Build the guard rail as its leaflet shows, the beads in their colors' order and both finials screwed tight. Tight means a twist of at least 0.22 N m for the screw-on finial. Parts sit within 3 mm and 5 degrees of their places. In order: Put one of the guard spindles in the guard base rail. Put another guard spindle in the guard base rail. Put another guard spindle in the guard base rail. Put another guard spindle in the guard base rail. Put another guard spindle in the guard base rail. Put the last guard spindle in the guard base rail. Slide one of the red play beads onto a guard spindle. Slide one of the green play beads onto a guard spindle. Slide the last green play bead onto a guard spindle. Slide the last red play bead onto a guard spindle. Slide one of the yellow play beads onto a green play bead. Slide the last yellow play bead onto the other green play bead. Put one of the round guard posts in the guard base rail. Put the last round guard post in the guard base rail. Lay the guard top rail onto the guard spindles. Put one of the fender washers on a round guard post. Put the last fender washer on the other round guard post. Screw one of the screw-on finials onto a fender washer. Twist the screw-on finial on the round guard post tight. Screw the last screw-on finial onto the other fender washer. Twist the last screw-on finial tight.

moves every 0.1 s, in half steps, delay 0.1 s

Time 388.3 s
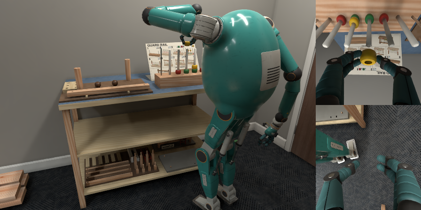C522 R683708578471595515590521539039t500471645i512528647m488528647e696579559 L550539632489584553402500480032t500526646i512478647m488476646e490498568

L500534500
L500536500
L500542500
L502548499
L502554499
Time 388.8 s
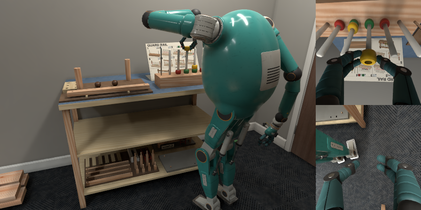C522 R683708578471595515590521539039t500471645i512528647m488528647e696579559 L550549632490586551402500480032t500526646i512478647m488476646e490504569

L500560500
L500568500
L500572500e500538500
L499572498
L499568498
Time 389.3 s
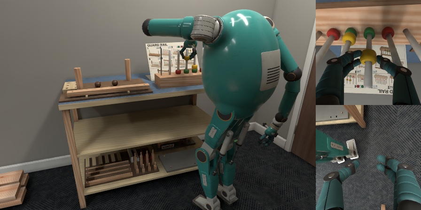C522 R683708578471595515590521539039t500471645i512528647m488528647e696579559 L550567632490586551402500480032t500526646i512478647m488476646e489515570

L500554500
L502538499
L502524499
L500514500
L498506501
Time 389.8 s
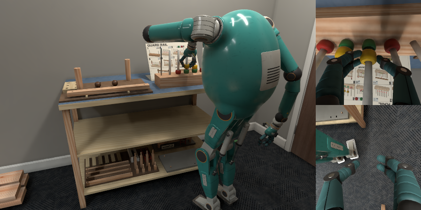C522 R683708578471595515590521539039t500471645i512528647m488528647e696579559 L550578632490586551402500480032t500526646i512478647m488476646e490521569

hold
hold
L500500500
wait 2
L500504500
L500506500t500495498i500503499m500504499
Lt500498500i500501500m500501500
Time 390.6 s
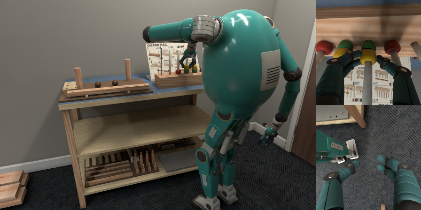C522 R683708578471595515590521539039t500471645i512528647m488528647e696579559 L550579632490586551402500480032t500526646i512478647m488476646e490522569

Lt500501500i500499500m500499500
Lt500502500i500498500m500498500
Lt500503500i500496500m500497500
Lt500503500m500497500
Li500496500
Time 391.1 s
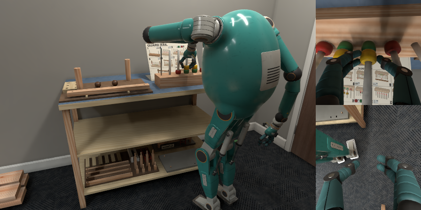C522 R683708578471595515590521539039t500471645i512528647m488528647e696579559 L550580632490586551402500480038t500529646i512474647m488473647e490522569

hold
hold
hold
L499498498
L502486491
L504470483t500504500i500496500m500496500
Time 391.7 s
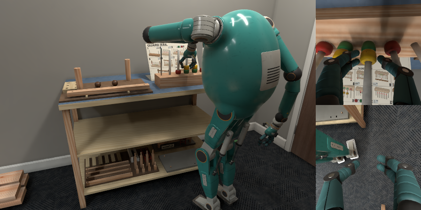C522 R683708578471595515590521539039t500471645i512528647m488528647e696579559 L550578631490586551402500480041t500530646i512472647m488472647e490521569

L506444467t500507500i500493500m500492500
L507422455498498501500i500493500m500493500
L499402447496494499500
L482394445495490497500
L451396455493488498500
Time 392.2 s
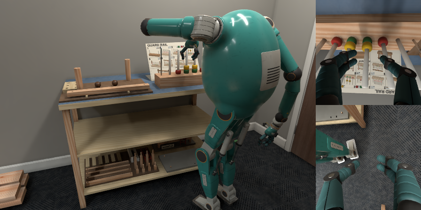C522 R683708578471595515590521539039t500471645i512528647m488528647e696579559 L550556619489586549403501476055t500536646i512465647m488465647e486507565

L420406471493488498500
L396424488493488498500
L384440499494490500500
L376454509496490499500
L374464516496492499500
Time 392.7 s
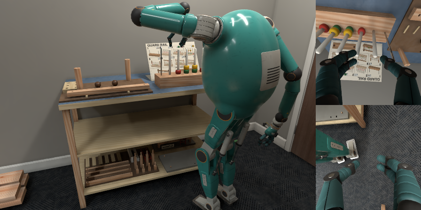C522 R683708578471595515590521539039t500471645i512528647m488528647e696579559 L519536616485589543406501465055t500537646i512465647m488465647e476497542

L373474520496492499500e486494439
L372478525498494501500
L371482527498494501500
L371488529498494499500
L370490532498494501500
